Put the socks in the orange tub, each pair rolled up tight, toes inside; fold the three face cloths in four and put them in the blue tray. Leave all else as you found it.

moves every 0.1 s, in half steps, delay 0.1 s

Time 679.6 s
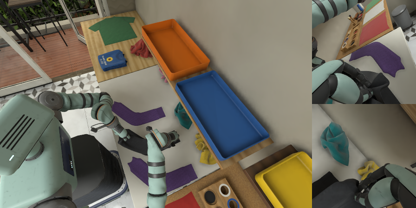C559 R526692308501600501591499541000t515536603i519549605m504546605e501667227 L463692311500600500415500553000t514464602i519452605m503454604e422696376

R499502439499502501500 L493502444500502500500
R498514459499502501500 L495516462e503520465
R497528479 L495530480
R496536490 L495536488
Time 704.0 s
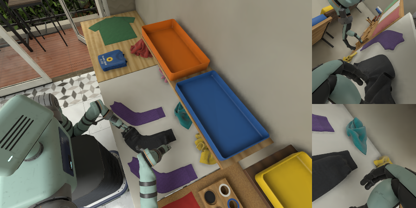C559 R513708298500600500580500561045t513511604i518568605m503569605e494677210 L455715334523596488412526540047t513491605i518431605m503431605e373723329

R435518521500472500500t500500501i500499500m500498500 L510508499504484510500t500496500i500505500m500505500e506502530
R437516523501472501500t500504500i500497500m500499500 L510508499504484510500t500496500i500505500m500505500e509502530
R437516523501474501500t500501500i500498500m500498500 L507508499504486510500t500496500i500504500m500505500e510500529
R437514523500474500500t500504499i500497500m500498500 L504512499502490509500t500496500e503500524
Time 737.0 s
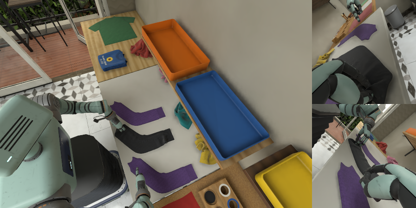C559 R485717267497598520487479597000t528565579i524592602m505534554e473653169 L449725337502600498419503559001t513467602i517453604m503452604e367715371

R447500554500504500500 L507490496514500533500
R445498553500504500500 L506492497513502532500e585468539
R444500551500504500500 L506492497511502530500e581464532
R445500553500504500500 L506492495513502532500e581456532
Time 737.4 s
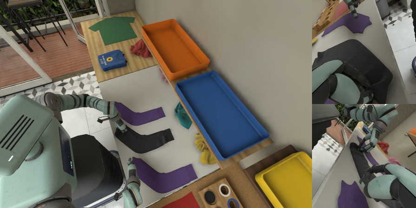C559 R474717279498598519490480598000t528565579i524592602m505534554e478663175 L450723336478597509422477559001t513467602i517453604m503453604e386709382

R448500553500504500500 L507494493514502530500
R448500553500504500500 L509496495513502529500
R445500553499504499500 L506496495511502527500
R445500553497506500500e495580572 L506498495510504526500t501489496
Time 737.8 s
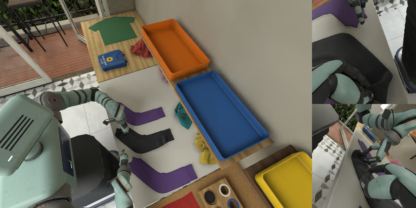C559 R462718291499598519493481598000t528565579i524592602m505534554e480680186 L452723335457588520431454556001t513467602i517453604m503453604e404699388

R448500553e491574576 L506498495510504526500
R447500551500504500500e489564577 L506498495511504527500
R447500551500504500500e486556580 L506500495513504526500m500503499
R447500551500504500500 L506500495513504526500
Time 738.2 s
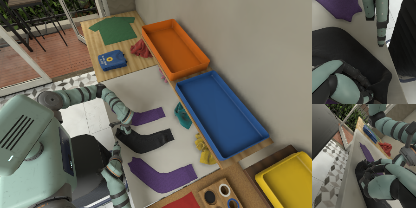C559 R451719302499598518496482598000t528565579i524592602m505534554e478696203 L453723335441575529444436553001t513467603i517453604m503453604e417690388

R458500541 L504498496508502520500i500508497
R479498519 L501496499502500509500
L499496499
R499498499500500500500 Li499508497m501503499
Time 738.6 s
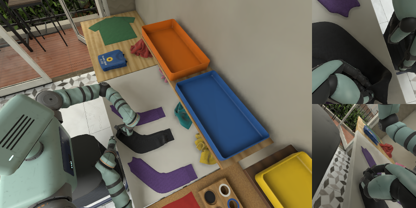C559 R445719309499598518498482598000t528565579i524592602m505534554e475704216 L454722334433566534453427550001t513467603i518454604m503453604e425684386

R499498499
hold
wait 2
R501498499 L504496496501502501500
R503498497 L509494492503502503500
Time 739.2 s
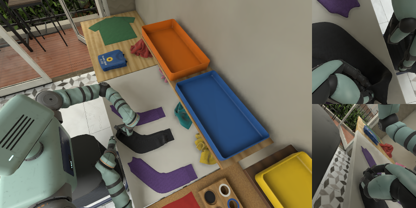C559 R445719309499598518498482598000t528565579i524592602m505534554e475704216 L454722334433566534453427550001t513467603i518454604m504453604e425684386

R504498496 L510494491503500503500
R506500495 L510494491503500503500
R507500496 L510498491
R506498497 L512500489
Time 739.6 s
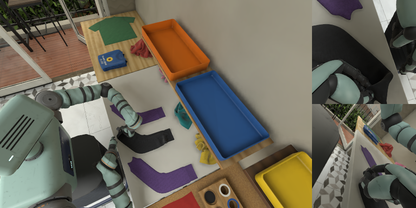C559 R446720309499598518498482598000t528565579i524592602m505534554e476703214 L456722332431563535455425548001t513467603i518454604m504453604e428682384

R503498497 L512500489
R503498497 L509498492500500500500
R503498497 L504498496
L500498497e499508493
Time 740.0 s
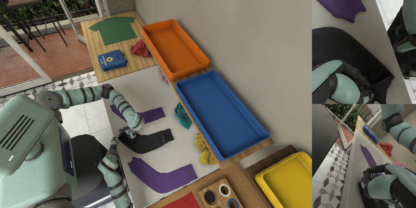C559 R447720308499598518498482598000t528565579i524592602m505534554e476703213 L459722330431563535456425548001t513467603i518454604m504453604e431682382

hold
hold
hold
hold
R507498510 L501498499
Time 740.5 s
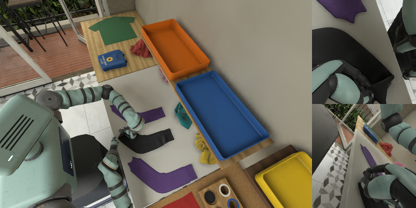C559 R448720308499598518498482598000t528565579i524592602m505534554e476702212 L459722330431563535456425548001t513467603i518454604m504453604e431683381

R513500520 L504498496
R516500523 L504498496t501488496
R516500521 L504498496
R514504512 L503496494
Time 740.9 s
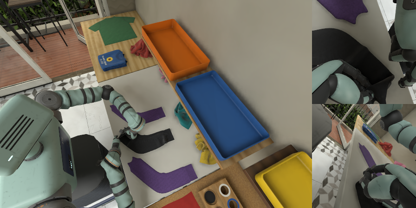C559 R450720311499598518498482598000t528565579i524592602m505534554e478702215 L460722330431563535456425548001t513467603i518454604m504453604e431683380

R511508501 L503496494i499509497m500504499
R509510495 L502498496
R509510495
R512512492 Lt501487495i499510496
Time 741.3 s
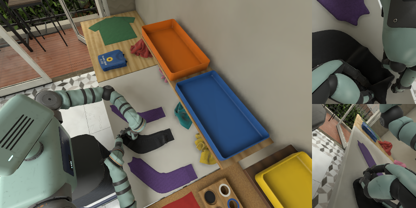C559 R453722313499598518498482598000t528565579i524592602m505534554e478701215 L461722329431563536456425548001t513467603i517454605m504454604e432683379

R513512491 Lm500504498
R513512491
R513512491
hold
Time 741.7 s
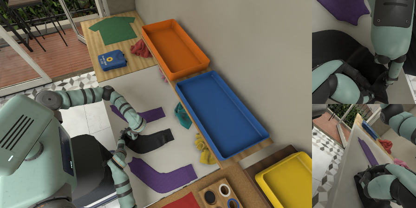C559 R457725311499598518498482598000t528565579i524592602m505534554e478700211 L461722329431563535456425548001t513467603i517454605m504454604e432683379

R501500499
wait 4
Ri499499500
hold
L499496501t501489496i500508497m500503499
L497494503t500496499i501503499m500499500
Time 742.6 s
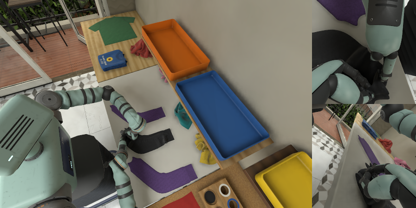C559 R458726310499598518498482598000t528565579i524592602m505534554e478700209 L461722329431563535456425548001t513467603i517454605m504454604e432683379

L494492503t500505501i501495500m500494501
L494490503t500503501i501497501m500497501
L494492503t499509501i500491501m500492501
L496492501t500504500i500496500m500497500
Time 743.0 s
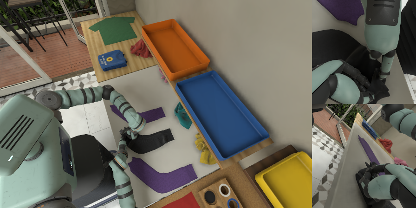C559 R458726310499598518498482598000t528565579i524592602m505534554e478700209 L461721329431563535456425548007t513470604i518451605m504450605e432682380

L503488497t500507500i500494500m500494500
L513484494t500502500i500498500m500498500
L517484489t500505500i500496500m500495500
L519484488t500502500m500497500
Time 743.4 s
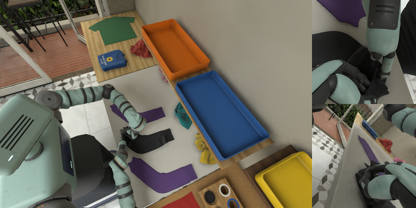C559 R458726310499598518498482598000t528565579i524592602m505534554e478700209 L462719329431563535456425548019t513476604i518445606m504445605e434680380

Ri501500500 L512482492493498490500t500506500i500495500m500495500
L503480500484496477500t500502500i500497500m500497500e471530513
L496482504479494471500t500505500i500495500m500495500e454546518
L494482505479492471500t500501500i500498500m500498500e450546516
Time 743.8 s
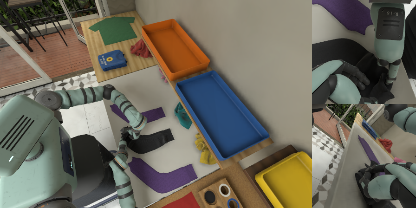C559 R458727310499598518498482598000t528565579i524592602m505534554e478700209 L465716327436571531449431552028t513481604i518440606m504440605e433681380

L496482504480492469500t500506500i500495500m500495500
L496484504480494469500t500501500i500498500m500498500
L493488504480496472500t500506500i500495500m500495500
L488496505481496474500t500501500i500499500m500499500
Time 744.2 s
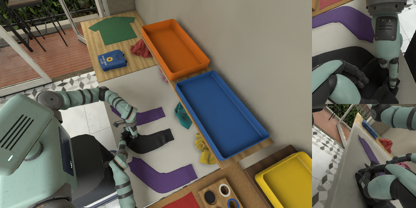C559 R458726310499598518498482598000t528565579i525592602m505534554e478699209 L465713327453587514433454558036t512484604i518436606m503436605e421691383

L487500506483494472500t500506500i500495500m500495500e436560483
L485500508484494474500t500501500i500500499m500501500e435560476
L485500508484496474500t500506500i500495500m500495500
L487500506484496474500t500501500i500499500m500500499
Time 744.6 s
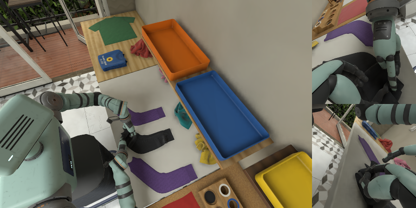C559 R458726310499598518498482598000t528565579i525592602m505534554e478700209 L463714329472596500423478560043t512488604i518433605m503432606e407703380

L487502506484496474500t500506500i500495500m500495500
L487502506484496474500t501501500i500499500m500499500
L485502508484494474500t501504500i500496500m500496500
L487500506484494474500e430536444
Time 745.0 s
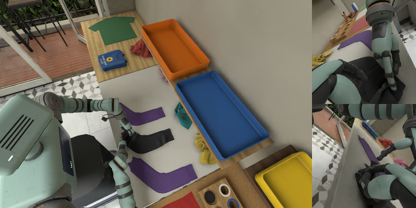C559 R458726310499598518498482598000t528565579i525592602m505534554e478700210 L461714330492599487419502559050t512492605i518429605m503429605e392713373

L490500504488496481500i500498500e454524455
hold
Lt500501500
L500498500
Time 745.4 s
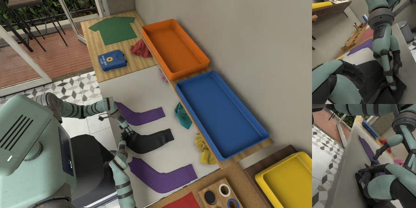C559 R458726310499598518498482598000t528565579i525592602m505534554e478700210 L460715331506597478418517555054t513494605i518427605m503427605e382719365

hold
hold
L497510497506500500500t500502500i500498500m500498500
L499524496511502501500t500503500i500497500m500497500
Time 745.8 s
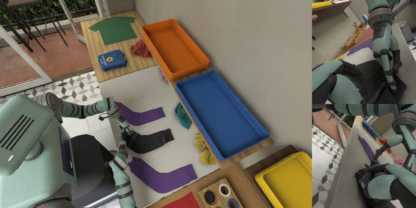C559 R458726310499598518498482598000t528565579i525592602m505534554e478700210 L460715331506597478419517555055t513495605i518427605m503427605e382718365

L499528496513502502500t500503500i500497500m500496500
L499528496513500502500m500498500
L497522497510500502500
L497514497e496504487
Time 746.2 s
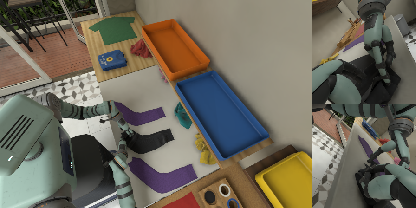C559 R458726310499598518498482598000t528565579i525592602m505534554e478700210 L460721330505599487419511557061t513497605i518424605m503424605e380719363

L499512499501500501500e498504489
L499512501501500501500t500497500i500502500m500503500e499502493
L499506501m500501500
Lt500492500i500505500m500503500
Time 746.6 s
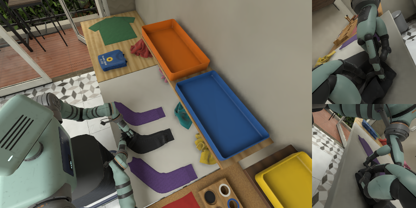C559 R458727310499598518498482598000t528565579i525592602m505534554e478700210 L460725330503599489419509558061t513497605i518424605m503424605e379720361

L497498500t500497500m500504500
R499496499 L497498500499500499500t500496500m500502500
R496490498 Lt500491500i500506500m500504500
R494482497 L497498500499500499500t500490500i500507500m500504500
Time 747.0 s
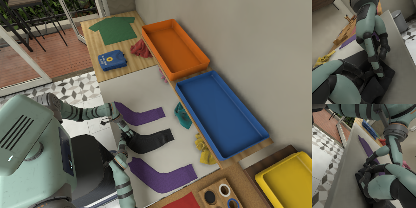C559 R458726310499598518498482598000t528565579i525592602m505534554e478700210 L460725331504599489419509558051t513492605i518429605m503428605e379720360

R494480497 Lt501485498i500510499m500507499
R493480495 L497498500499500499500i500508499m500507499
R489478491 L496496501497500497500t501488497i500509498m500509499
R484478488 L496496501497498494500t499505501i500499501m500501501
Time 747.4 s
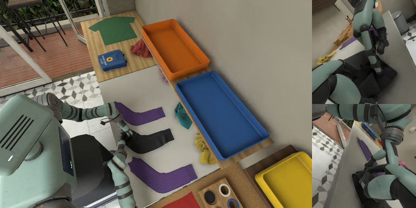C559 R457723309499598518498482598000t528565579i525592602m505534554e479699210 L460725331504599488419511558030t514478603i518438605m503434604e378720360

R482478486 L497498500496498493500i500497501m500501501
R482480486 L497498500496500493500t499507502i500498501m500501501
R489486491 L496498501495500494500t500499500i500501500m500501500
L496498501496500496500t500493499i500505499m500502499
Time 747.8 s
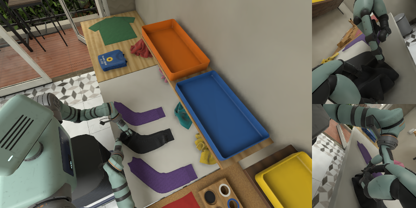C559 R453719307499598518498482598000t528565579i525592602m505534554e480698209 L459725331509598485419516557031t513481604i518438605m503437605e375721358

L496498501497500494500t501488498i500508499m500504499
L497498500496500493500
L497496500495498494500t501489497i499508498m500505499
L496496501496498496500t499505502i500499501m500500501
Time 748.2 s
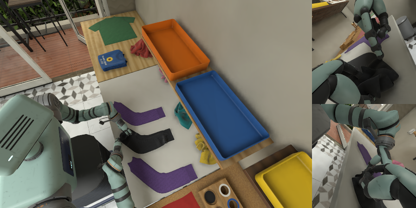C559 R453718306499598518498482598000t528565579i525592602m505534554e480698209 L459725331513597482420521556016t514472603i518445604m503441604e372721357

L496498501497500494500t499506502i500499501m500503501
L497498500496500493500m500503501
Li500499500m500502500
Lt500495499i500503499
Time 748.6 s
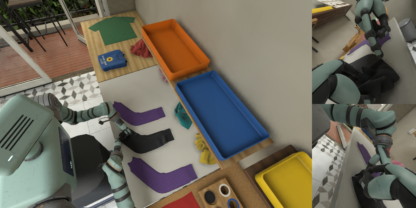C559 R453718306499598518498482598000t528565579i525592602m505534554e480698209 L459725331517596479421526555017t513474604i518446605m503444605e369721355

Lt501489497i500507498m500502499
Lt501485495i500510497m500504498
Lt501489496i500507498
Lt499510503i500495502m500501501
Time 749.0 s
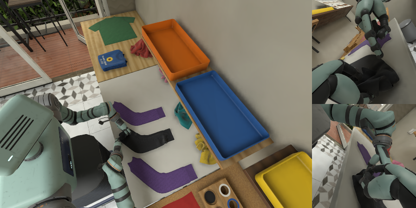C559 R453718306499598518498482598000t528565579i525592602m505534554e480698209 L459725331518596479421527555006t513467602i518451604m503446604e369721355

Lt499512503i500494502
Lt500513503i500494502m500499502
Lt500505501i500498501
Li500501500m500500499
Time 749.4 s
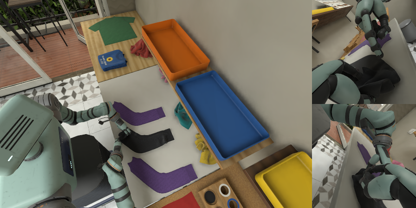C559 R453718306499598518498482598000t528565579i525592602m505534554e480698209 L459725331518596479421527555016t512475604i518445606m503446605e369721355

R499498499 Lm500500499
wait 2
R499498499 L501494499506502513500t500500501i500501499m500501500
R499496496 L504490496514504528500t500498500i500502500m500502501e560490542
R500496494 L507488493516504532500t501494499i500504499m500501500e574484549
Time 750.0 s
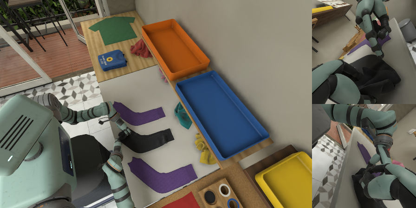C559 R453718306499598518498482598000t528565579i525592602m505534554e480698209 L459725331514597481420523556017t512476605i518447605m503446605e371721357

R500496494 L507488493517502531500t500498499i500501500m500502500e577478552
R497496494 L507490493518504532500m500501500e583472552
L509490492518504532500
R499496496 L512490492518504532500
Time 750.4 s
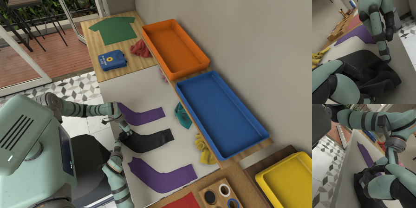C559 R453718305499598518498482598000t528565579i525592602m505534554e480697208 L460723330490599494419495559012t513473604i518449605m503448605e388717368

R499496496 L513490491520504533500
R499496496 L513492491518504532500
R499496496 L510492491518506532500
L510494491516506529500
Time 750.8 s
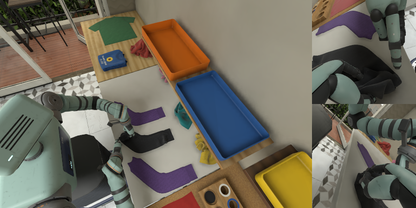C559 R453718304499598518498482598000t528565579i525592602m505534554e480697207 L462722329466593509426467559013t513473604i518448605m503448605e407706377

L510498491514504525500
R499498499 L510500491514504525500
L510498491514504525500e556462487
R501496499 L512498489514504525500
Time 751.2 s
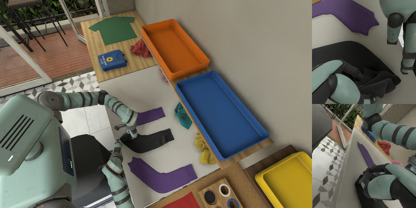C559 R454718304499598518498482598000t528565579i525592602m505534554e480697206 L464721327448582523438445556013t513473604i518448605m503448605e422694379

L512500489514504525500
R500498500 L510500491514504525500
R500498500 L509500492512504522500
L506498495508502512500
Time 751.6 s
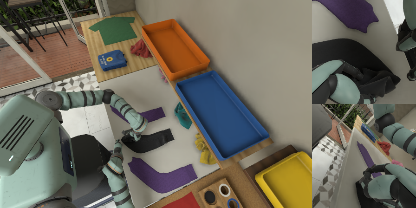C559 R454718304499598518498482598000t528565579i525592602m505534554e480696206 L466721326434567533452428550013t513473604i518448605m503448605e434685375

L500496497503502503500
hold
hold
hold
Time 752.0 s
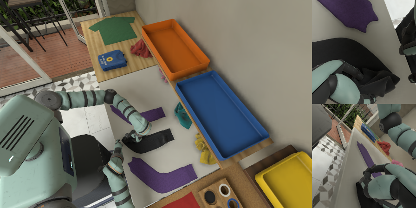C559 R454718304499598518498482598000t528565579i525592602m505534554e480696206 L467721325431562537457423548013t513473604i518448605m503448605e437682373

hold
hold
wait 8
R502498511 L494498503501500501500
R507498526 L491498505
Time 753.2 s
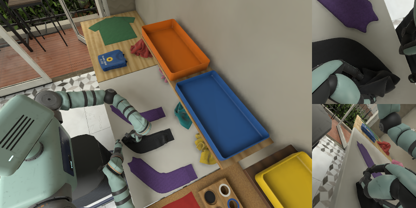C559 R454718304499598518498482598000t528565579i525592602m505534554e480696206 L467721325431562537457423548013t513473604i518448605m503448605e437682373

R509496530 L490498507501500501500
R510498526 L490498507501500501500
R512510513 L488498505503500503500
R514520501 L488498505
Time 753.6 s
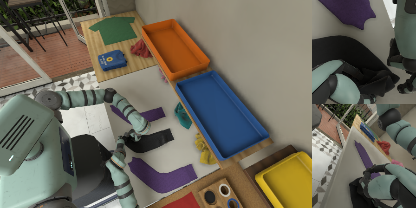C559 R457718310499598518498482598000t528565579i525592602m505534554e482696211 L465722327430560537458422547013t513473604i518448605m503449605e436682374

R515514492
R515506489
R515502489
R513500491
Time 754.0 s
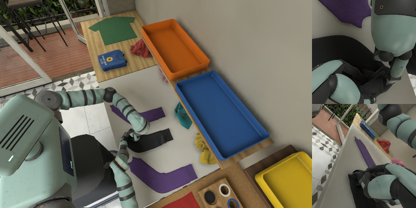C559 R461721308499598518498482598000t528565579i525592602m505534554e481696208 L464722327429560538459422546012t513473604i518448605m503449605e436681375

R512500489
R512502489
R512508489
R513512491
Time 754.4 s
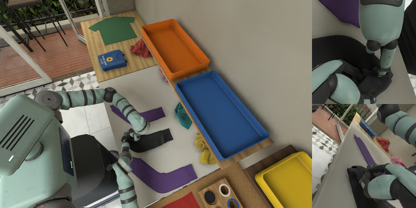C559 R464722306499598518498482598000t528565579i525592602m505534554e482694205 L464722327429560538459422546012t513473604i518448605m503449605e436681375

R513512491
R512512489 Lm500499499
R507506493
R501500499 Lm500499500
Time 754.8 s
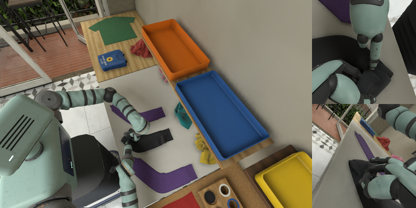C559 R467725304499598518498482598000t528565579i525592602m505534554e481693201 L464722327429560538459422546012t513473604i518448605m503449605e436681375

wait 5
Lm500499501
hold
hold
R494500503
R493500507
R493500507
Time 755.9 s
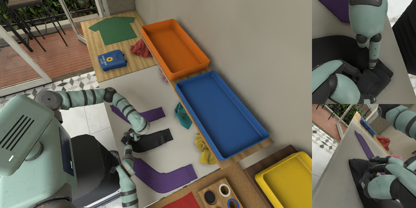C559 R467726304499598518498482598000t528565579i525592602m505534554e481693201 L464722327429560538459422546013t513473604i518448605m503448605e436681375

R494500505 Lt500503500i500497500m500496500
R496500504 L496496501
L494492503i500497500m500495500
L496492504t500504500i500496500m500493500
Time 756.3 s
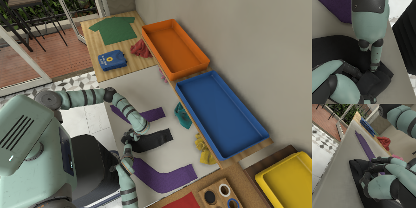C559 R466726305499598518498482598000t528565579i525592602m505534554e480694203 L464721327429560538459422546016t513475604i518446605m503447605e436681375

L497492503t500503500i500497500m500494500
R497498500 L496492501t500505500i500495500m500491500
L496492501t500503500i500497500m500494500
L507488496t500506500i500494500m500491500
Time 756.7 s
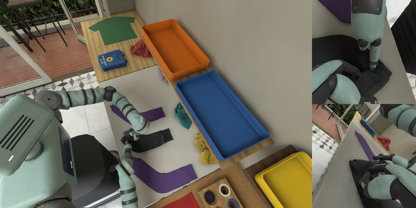C559 R466726305499598518498482598000t528565579i525592602m505534554e480694203 L464720328429560538459422546025t512479604i518442605m503440605e436680376

Ri499500500 L520482490t500503500i500497500m500494500
L525480486t500507500i500494500m500491500
L522482485499500499500t500504500i500497500m500500501
L513482491492498488500t500506500i500495500m500500501e501496501
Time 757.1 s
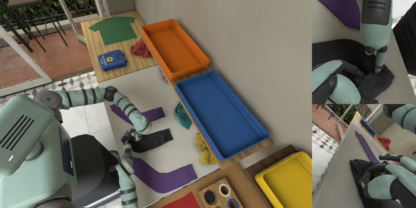C559 R466726305499598518498482598000t528565579i524592602m505534554e480694203 L467717326429559538459421546037t512484604i518437605m503431605e439677374

L502484496484496479500m500502500e479516519
L496486501483496475500t500504500i500496500m500499499e466532523
L497486503481494474500i500498500
L497486500481494474500t501503500i500497500m500497500
